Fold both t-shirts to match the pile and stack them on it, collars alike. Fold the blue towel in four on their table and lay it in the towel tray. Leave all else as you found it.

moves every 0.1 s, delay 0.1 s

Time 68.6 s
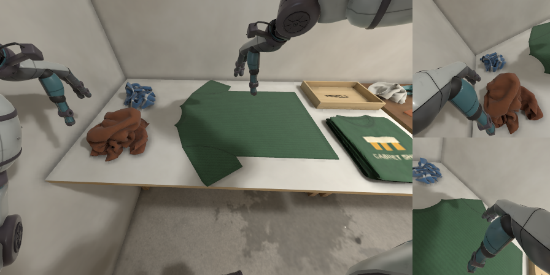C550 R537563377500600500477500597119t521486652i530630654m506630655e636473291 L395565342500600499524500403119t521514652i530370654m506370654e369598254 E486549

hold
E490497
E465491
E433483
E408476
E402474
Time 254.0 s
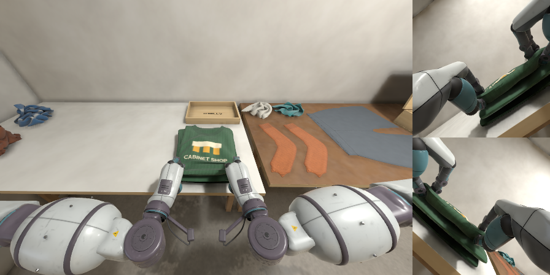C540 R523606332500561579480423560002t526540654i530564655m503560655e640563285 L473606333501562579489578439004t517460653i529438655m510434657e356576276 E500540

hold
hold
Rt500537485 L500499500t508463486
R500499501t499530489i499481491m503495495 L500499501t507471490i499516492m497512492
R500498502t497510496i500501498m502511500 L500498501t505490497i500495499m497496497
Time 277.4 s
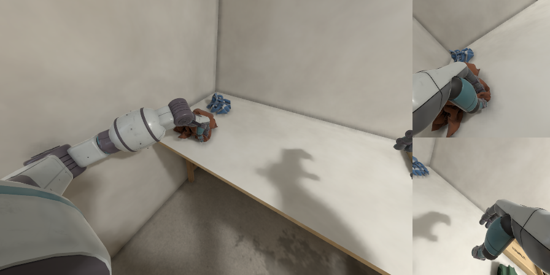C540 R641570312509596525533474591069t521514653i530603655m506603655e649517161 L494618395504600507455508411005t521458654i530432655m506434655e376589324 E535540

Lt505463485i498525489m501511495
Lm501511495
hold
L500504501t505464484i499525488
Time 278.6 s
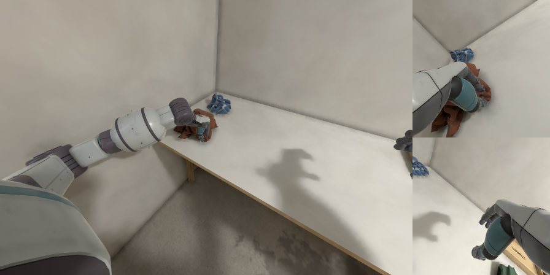C540 R641570312509596525533474591069t521514653i530603655m506603655e649517161 L495618396504600506455507411001t521456654i531434655m506436654e377590324 E535540

L500503502
hold
L501504502
L501503502
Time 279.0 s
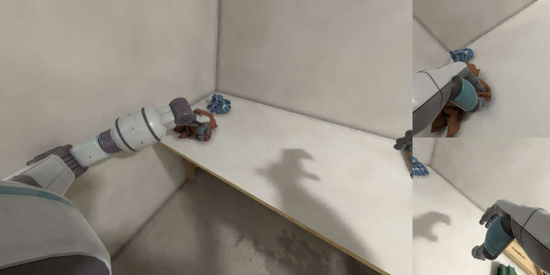C540 R641570312509596525533474591069t521514653i530603655m506603655e649517161 L495618396504600506455507411001t521456654i531434655m506436654e378590324 E535540

L501503502
hold
L501503502
hold
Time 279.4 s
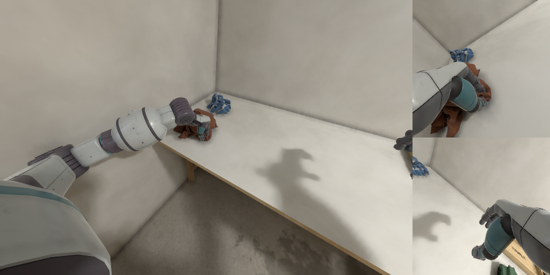C540 R641570312509596525533474591069t521514653i530603655m506603655e649517161 L495618397504600506455507411001t521456654i531434655m506436654e378590325 E535540

L501503503
hold
hold
L500503502
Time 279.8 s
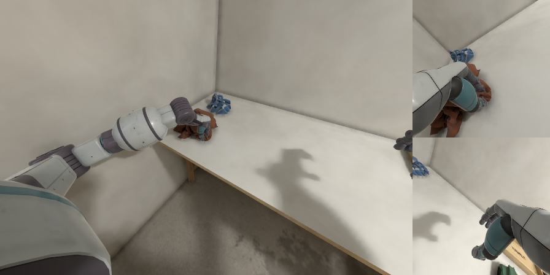C540 R641570312509596525533474591069t521514653i530603655m506603655e649517161 L495618397504600506455507411001t521456654i531434655m506436653e378590325 E535540

hold
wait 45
L501503501e505509497
Le510520493
Le514528490
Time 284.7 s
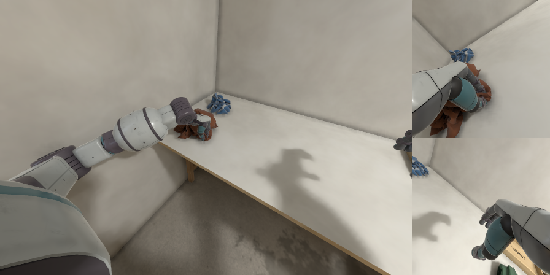C540 R641570312509596525533474591069t521514653i530603655m506603655e649517161 L496618398504600506455507411001t521456654i531434655m506436653e379592325 E535540

Le516531489
L500503501e518531488
Le519529488
hold
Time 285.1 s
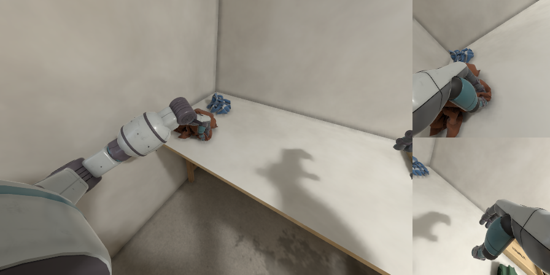C540 R641570312509596525533474591069t521514653i530603655m506603655e649517161 L496618398504600506455507411001t521456654i531434655m506436653e387606319 E535540

hold
hold
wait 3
L500501501
L500499502
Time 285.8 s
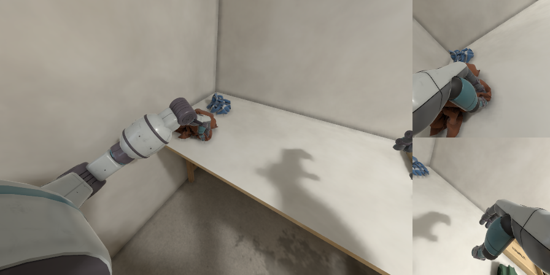C540 R641570312509596525533474591069t521514653i530603655m506603655e649517161 L496618398504600506455507411001t521456654i531434655m506436654e388607319 E535540

L501494503
L503489503
L505483503
L507479503
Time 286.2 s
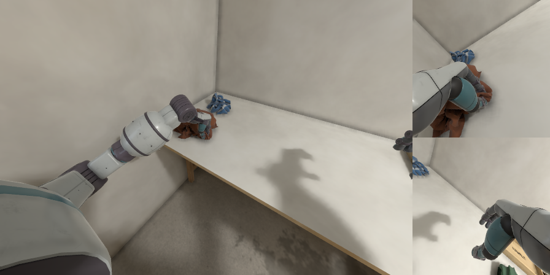C540 R641570312509597525533474591069t521514653i530603655m506603655e649517161 L497614398503600506455507411001t521456654i531434655m506436654e390606321 E535540

L510474505501500500500
L513472505
L515472505502500499500
L517473505503500499500
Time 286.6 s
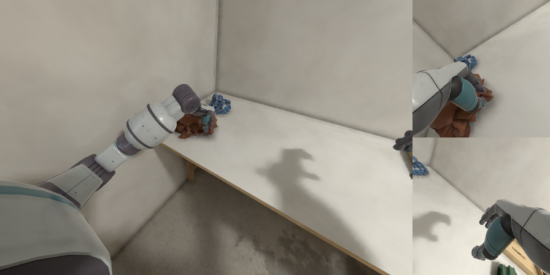C540 R641570312509597525533474591069t521514653i530603655m506603655e649517161 L502603401504600508455509411001t521456654i531434655m506436654e396604327 E535540

L520475505503500499500
L521475504503500498500
L522475504503501498500
L522476503503501498500
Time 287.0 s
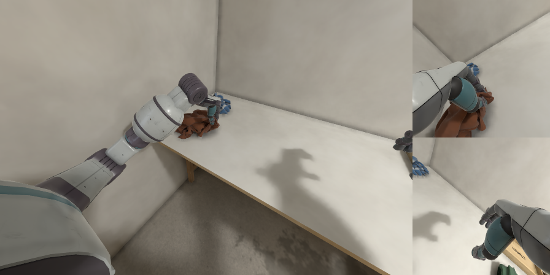C540 R641570312509597525533474591069t521514653i530603655m506603655e649517161 L509594402506599511455513412000t521456654i531434655m506436654e403602332 E535540

L522475503503500499500
L521476502503500499500
L520474502504501498500
L519474501504502497500
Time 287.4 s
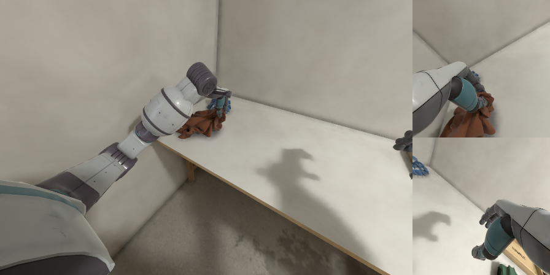C540 R641570312509597525533474591069t521514653i530603655m506603655e649517161 L519583404508598516455518413000t521456654i531434655m506436654e415600338 E535540

L519473500505502496500
L518473500505503496500
L518473500506503497500
L518473499506503497500
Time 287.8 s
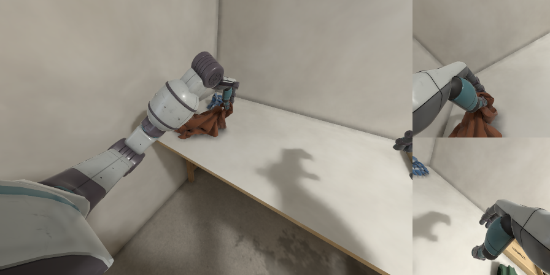C540 R641570312509597525533474591069t521514653i530603655m506603655e649517161 L527571404513596523453526416000t521456653i531433656m506436654e422597342 E535540

L518474499506503497500
L518473499505503496500
L518473499505503496500
L517473498505503496500t504463484
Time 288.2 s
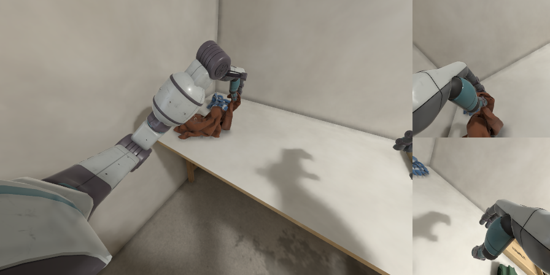C540 R641570312509597525533474591069t521514653i530603655m506603655e649517161 L535560404519594529451535420000t522455653i531433656m506436654e429594345 E535540

L517473498506502497500
L517473497506502497500
L515476497505503497500
L513479497504503497500
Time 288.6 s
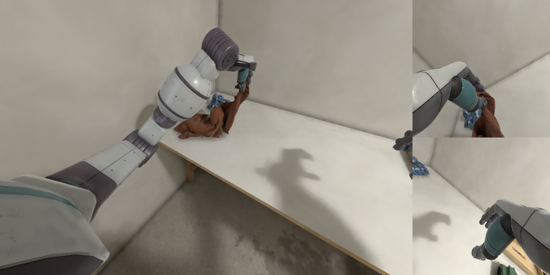C540 R641570312509597525533474591069t521514653i530603655m506603655e649517161 L541549404524591535450542425000t522455653i531433656m506436654e435591347 E535540

L510483498503502497500
L508486498503501498500
L505491499502501499500
L503494499
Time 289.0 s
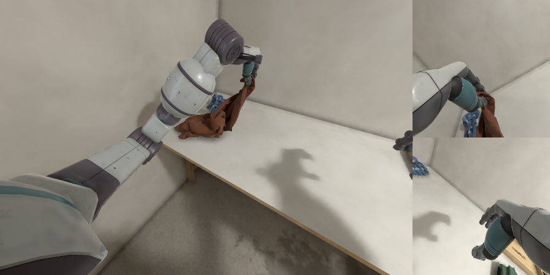C540 R641570312509597525533474591069t521514653i530603655m506603655e649517161 L545544403527589538449546427000t522455653i531433656m506436654e439590348 E535540

hold
hold
L500500500
hold
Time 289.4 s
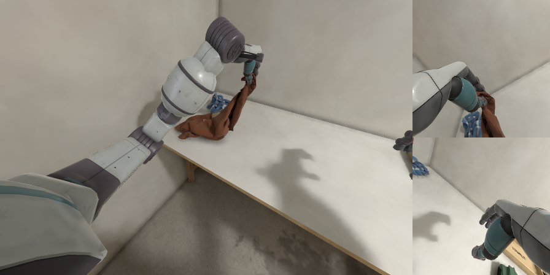C540 R641570312509596525533474591069t521514653i530603655m506603655e649517161 L545543403527588538449547428000t522455653i531433656m506436654e439589349 E535540

hold
hold
hold
hold
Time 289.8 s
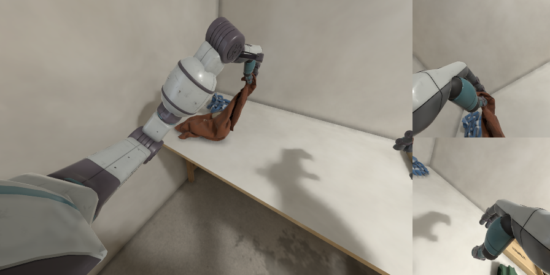C540 R641570312509596525533474591069t521514653i530603655m506603655e649517161 L545543403527588538449547428000t522455653i531433656m506436654e439589349 E535540

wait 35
L501498500
L501497499501500499500
L502493499
L503491498502501499500
L505486498502501498500
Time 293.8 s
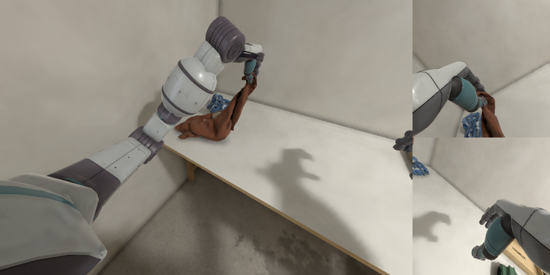C540 R641570312509597525533474591069t521514653i530603655m506603655e649517161 L546541403528588539450548428000t522455653i531433656m506436654e440588349 E535540

L506484497503501498500
L508479496503501498500
L509475495504502497500
L510472495504502496500
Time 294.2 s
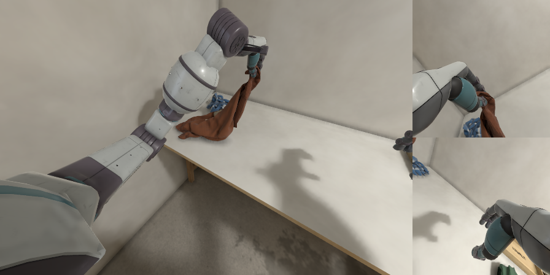C540 R641570312509597525533474591069t521514653i530603655m506603655e649517161 L549534402531585542450552431000t522455653i531433656m506436654e444586351 E535540

L510470495505502496500e511487506
L511467494505502496500e512485507
L512466493506502496500
L512466493506502496500
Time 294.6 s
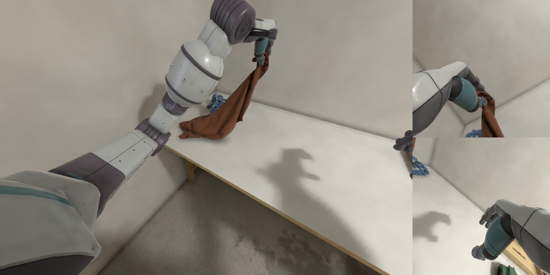C540 R641570312509597525533474591069t521514653i530603655m506603655e649517161 L553520400536581547451559436000t522455653i531433656m506436654e449580353 E535540

L512466493505502496500
L512466494505502496500
L512466494506502495500
L512466493506502495500
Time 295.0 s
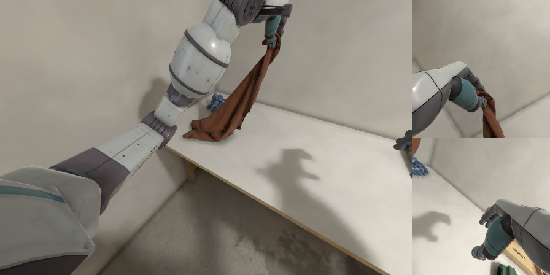C540 R641570312509597525533474591069t521514653i530603655m506603655e649517161 L559506397542575551453566442000t522455653i531432656m506436654e456574355 E535540

L511466493505502496500
L512465493504502496500
L512466493504502496500
L513466493504502497500e515480503
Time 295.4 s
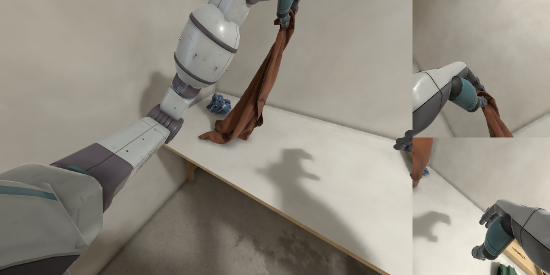C540 R641570312509597525533474591069t521514653i530603655m506603655e649517161 L564492395547569555455572447000t522454653i531432656m506436654e463567356 E535540

L513466492504502497500e515478503
L512466492504502497500
L512467492504502496500m500510495
L513466493504502496500
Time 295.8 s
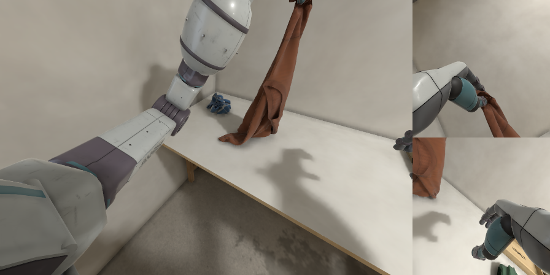C540 R641570312509597525533474591069t521514653i530603655m506603655e649517161 L569478392551564557457577453000t522454653i531432656m506437653e470559357 E535540

L513466493504502496500i497528487
L512466493504502497500
L511466492503502497500t504464484
L510465492503502496500
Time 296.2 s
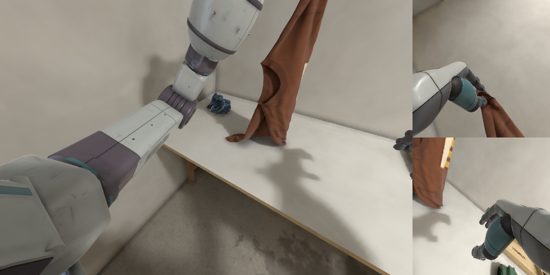C540 R641570312509597525533474591069t521514653i530603655m506603655e649517161 L575464389556559558459581457000t522454653i532432656m505438653e477550357 E535540

L510465492504502496500
L509465494504501496500e510477499
L509465494504501497500
L508464494504501497500
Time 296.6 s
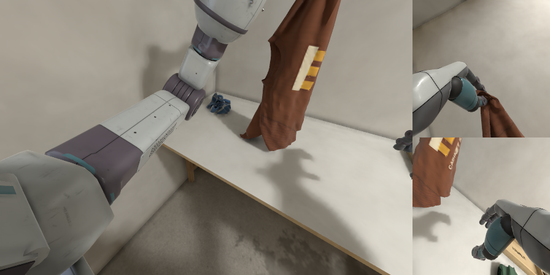C540 R641570312509597525533474591069t521514653i530603655m506603655e649517161 L579451387559554559462584461000t522453653i532432656m505438653e481543356 E535540

L507464493504500497500
L507464493503500496500
L507465493503500496500i496529487
L507465494503500497500
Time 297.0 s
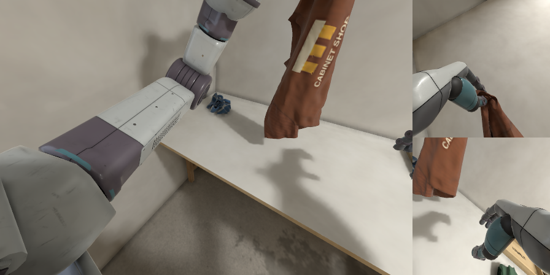C540 R641570312509597525533474591069t521514653i530603655m506603655e649517161 L582436384562549561465587465000t522453653i532432656m505438653e487533355 E535540

L506464494504500497500
L506464495504500497500
L505466495503500496500
L505469496503500497500
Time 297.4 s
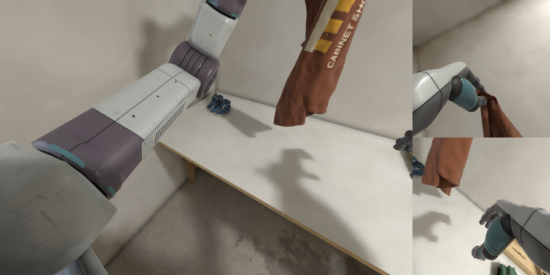C540 R641570312509597525533474591069t521514653i530603655m506603655e649517161 L585419382564544564469590469000t522453653i531432656m505438653e493520351 E535540

L504473497503500497500e504482496
L503477497
L502480497502500498500
L502484498502500498500
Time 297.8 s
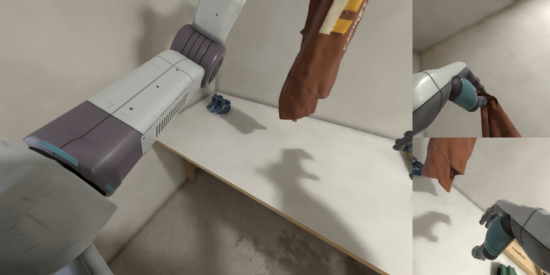C540 R641571312509597525533474591069t521514653i530603655m506603655e649517161 L587409381565540565472592472000t522453653i531432656m505438653e495513349 E535540

L501487499
L500491499501500499500
L500495499501500499500
L500498500
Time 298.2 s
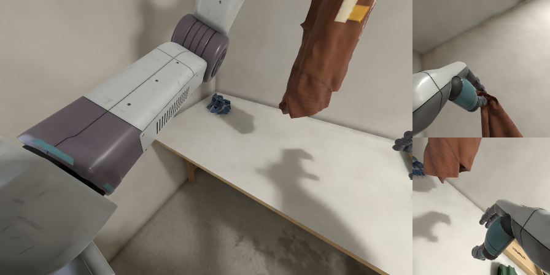C540 R641571312509597525533474591069t521514653i530603655m506603655e649517161 L588404380566538565473593473000t522453653i531432656m505438653e496511348 E535540

hold
hold
hold
E493493
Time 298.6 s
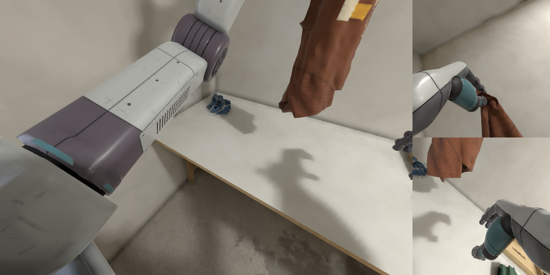C540 R641571312509597525533474591069t521514653i530603655m506603655e649517161 L588404381566537565473593474000t522453653i531432656m505438653e496511348 E535540

E473471
E443438
E415407
E399389
